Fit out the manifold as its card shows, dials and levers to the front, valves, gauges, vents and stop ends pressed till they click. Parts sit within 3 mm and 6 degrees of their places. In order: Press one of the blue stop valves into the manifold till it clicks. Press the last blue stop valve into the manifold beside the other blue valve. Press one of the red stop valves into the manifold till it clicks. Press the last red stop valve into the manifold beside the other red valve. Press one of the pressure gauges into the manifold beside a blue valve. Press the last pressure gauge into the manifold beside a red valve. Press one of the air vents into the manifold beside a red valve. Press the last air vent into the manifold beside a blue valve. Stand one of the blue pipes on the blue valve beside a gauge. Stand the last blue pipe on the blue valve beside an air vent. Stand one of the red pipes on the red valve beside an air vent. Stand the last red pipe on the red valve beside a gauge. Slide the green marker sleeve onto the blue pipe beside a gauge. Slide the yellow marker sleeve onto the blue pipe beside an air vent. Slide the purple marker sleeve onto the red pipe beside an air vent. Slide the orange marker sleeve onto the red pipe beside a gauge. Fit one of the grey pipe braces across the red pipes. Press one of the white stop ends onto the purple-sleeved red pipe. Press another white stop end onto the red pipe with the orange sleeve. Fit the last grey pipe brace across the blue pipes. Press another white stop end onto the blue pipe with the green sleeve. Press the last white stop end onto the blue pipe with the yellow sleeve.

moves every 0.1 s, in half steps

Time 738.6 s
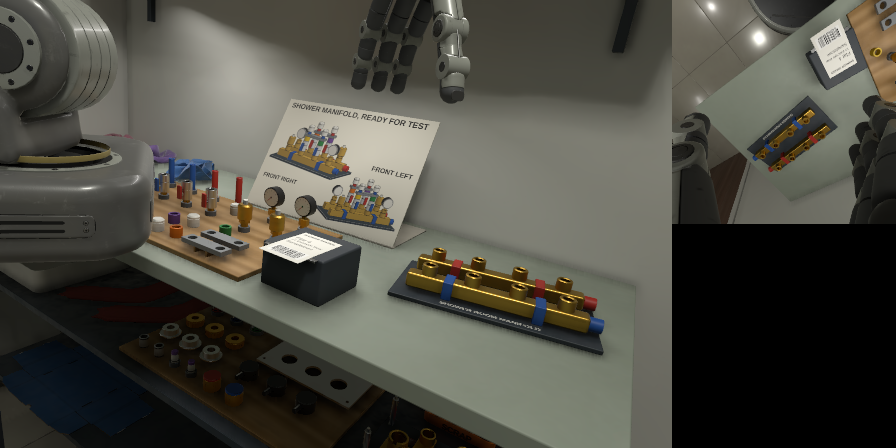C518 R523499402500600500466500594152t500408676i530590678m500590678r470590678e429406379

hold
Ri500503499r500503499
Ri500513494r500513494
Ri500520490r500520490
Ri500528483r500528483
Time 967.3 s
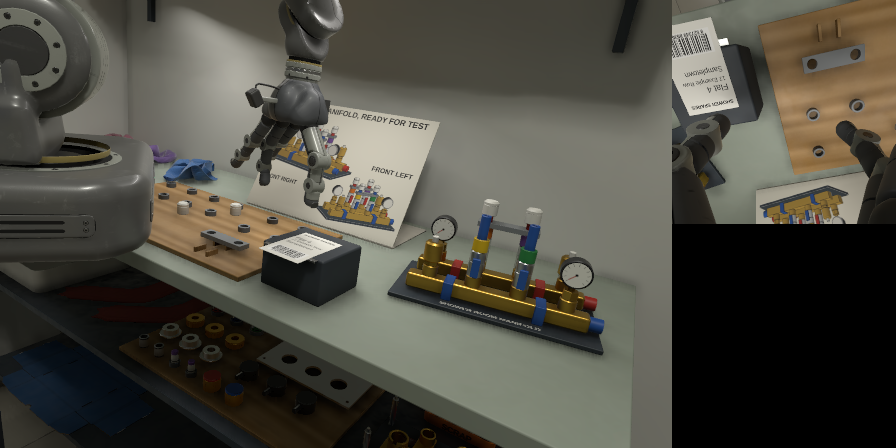C518 R481548454495600496432499574115t500430676i530624658m500568678r470625657e452411393

R403528510500488502500
R407532509498490502500
R422544507500492502500
R442554505500494502500
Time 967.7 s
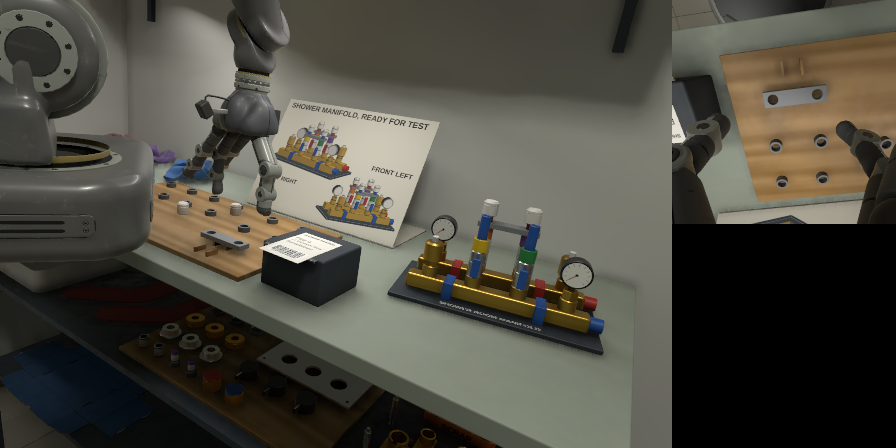C518 R461556456495600495427500568115t500430676i530624658m500568678r470625657e450412397

R469554503
R492546501
R500526500
hold
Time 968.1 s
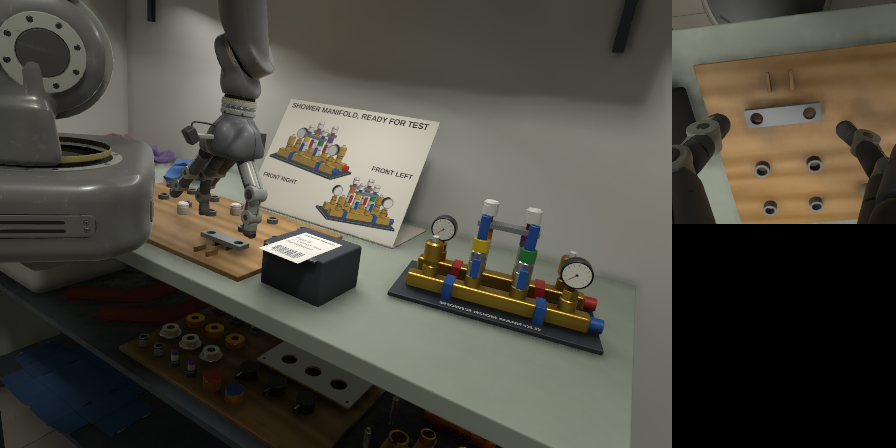C518 R457566457494600494426499567115t500430676i530624658m500568678r470625657e456415404

hold
hold
R500500500
R500508500
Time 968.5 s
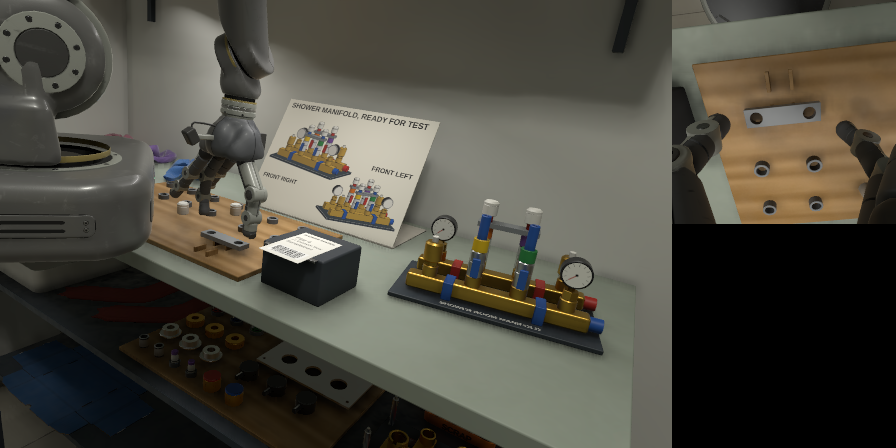C518 R457565457494600495426499567115t500430676i530624658m500568678r470625657e456415404

R500524500502500498500
R500536500
R500538498
R500530498t500505500m500496500
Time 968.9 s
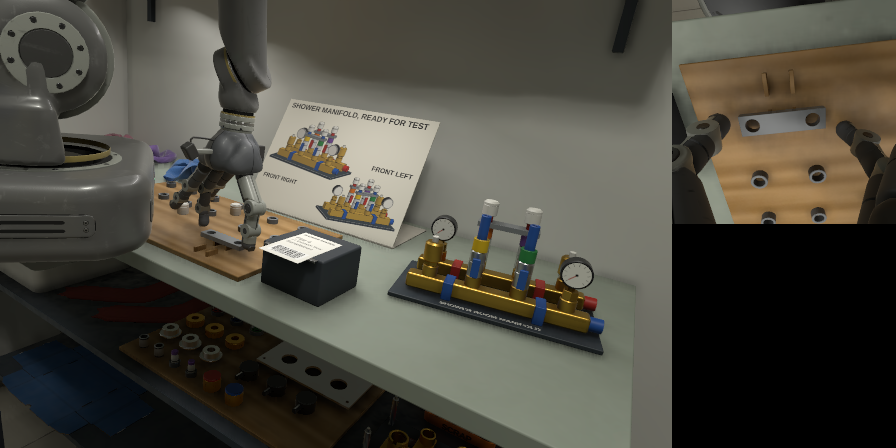C518 R457572457495600495426499567115t500430676i530624658m500568678r470625657e459418409

R500520500
R500510500t500513500m500488500
Rt500510500m500488500
R500500498m500495500
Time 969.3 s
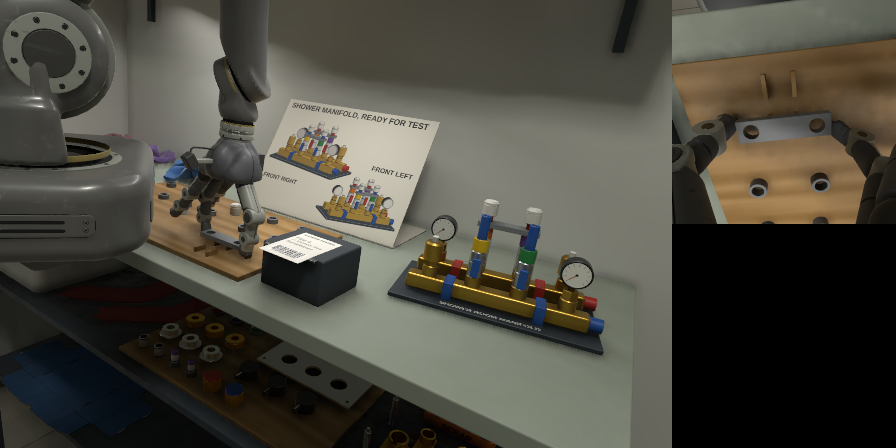C518 R457575457495600496426499567098t500438676i530624658m500560678r470625657e461420412

Rt500496500m500497500
Rt500501501i500498502m500488500r500495504
R500500500t500507500i500494505m500479499r500493506
Rt500512500i500491508m500480499r500493506
